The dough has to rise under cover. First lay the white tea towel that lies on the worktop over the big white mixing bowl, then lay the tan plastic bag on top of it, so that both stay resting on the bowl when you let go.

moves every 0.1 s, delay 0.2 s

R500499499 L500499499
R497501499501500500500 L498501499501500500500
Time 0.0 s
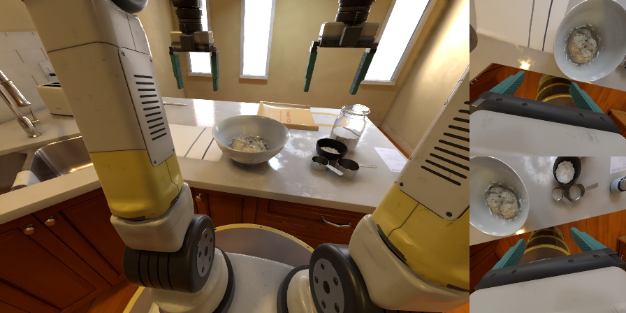C537 R566539379500600500598500480110e564486292 L470543402500600500598500480110e461488315

R492503500502501499494 L494503501502500500494
R483506502503502499500 L487507503503500499500
R474510504505503498488 L480511505505499499494
R465514506507504497500 L473515507507499499500
R458517507508505497494 L468517509509500499494
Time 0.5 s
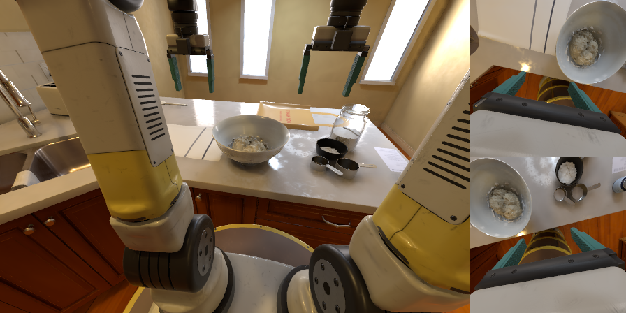C537 R558542380502600504597499477098e563486290 L465547404501600504598500481098e460487313

R454519508508505497500 L465519511509499498500
R453519508509505496494 L464520511509499498494
R453519509509505496500 L464520511510499499500
R453519508509505497494 L465519511510499499494
R454519508509505497500 L465519511510499499500
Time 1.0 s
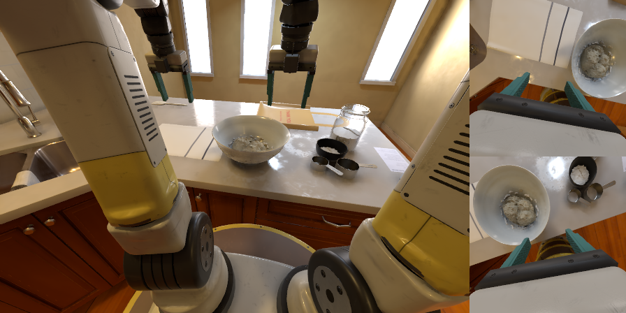C537 R534552385511598519595496468086e560485290 L446557410504598521598500482086e457487309

R454518508509505497494 L465519511510499499494
R454518508509505497500 L465519510510499498500
R454518508509505497494 L465519510509499498494
R454518508509505497500 L464519511509499499500
R454518508509505496494 L465519511510500499494
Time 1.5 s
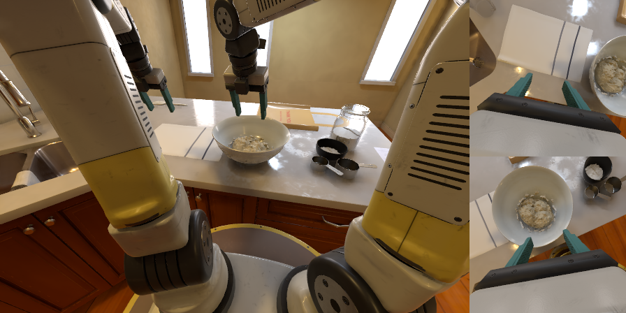C537 R509563390519592533591496458068e550487300 L427568417506593537599500484068e454488311

R454519507509505496500 L465519510510499499500
R454518507510505497494 L465518510510499499494
R456518508510505497500 L465518510510499499500
R456518508509505497496 L465518510509499499496
R459520508508505497500 L467519510509499499500
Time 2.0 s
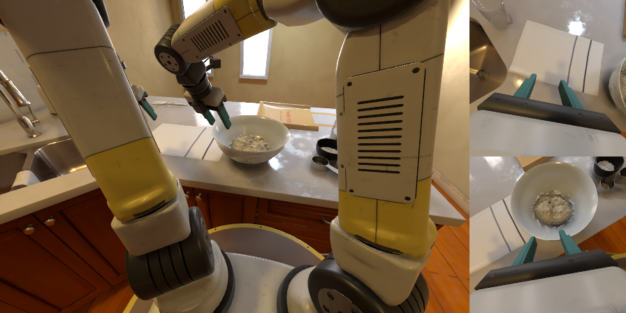C537 R486572395529585544586497449056e536491311 L409578423508585552599500485056e450490316

R465522509508504497500 L470520509509499499500
R476525511507504497500 L474523507507499499500
R487529513506503497500 L477525506506500499500
R495533515504502498500 L481527505505500499500
R502536516503502498497 L483528504505499500497
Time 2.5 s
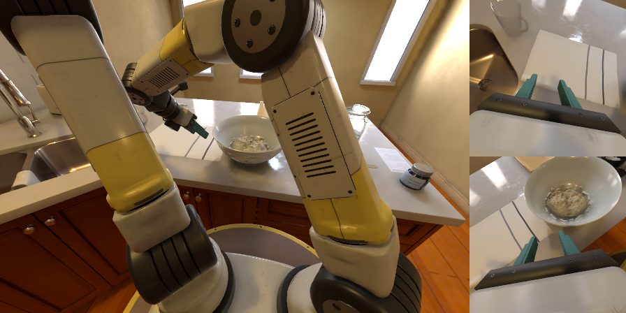C537 R467587401539575553581499441052e510504322 L391592429509576564599500486052e437498327

R505537516503502498500 L485529503504499500500
R506537516503502499497 L485530503504500500500
R505534514503502499497 L486527503504500500500
R505529512503502499500 L488523502
R504521509502501499500 L491517501502499500500
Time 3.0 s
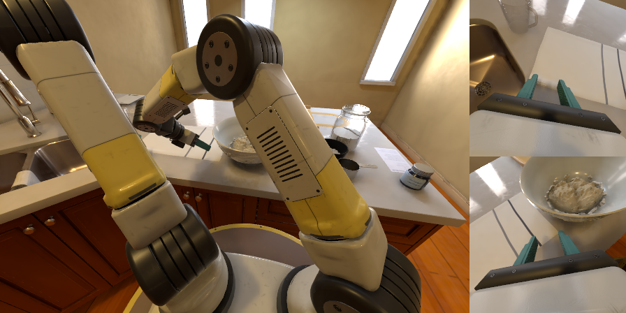C537 R468607411544571555578500438049e502515329 L382609431509571570599500487049e426507333

R503514506501501499500 L494511500
R502507502 L498505499501500500500
hold
R501499499
hold
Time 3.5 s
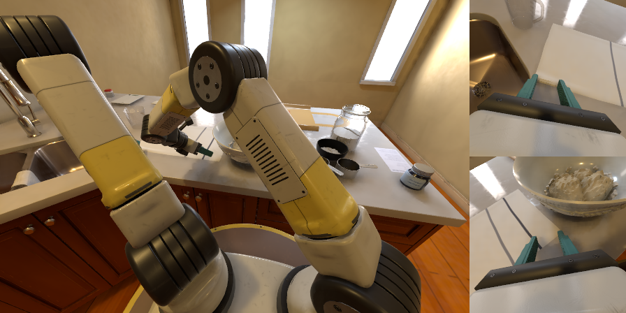C537 R469614414546570555577500436049e498520332 L379615432509570571599500487049e422511335

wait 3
R501498498 L501498498
R502498497
L501498498
R501499499
hold
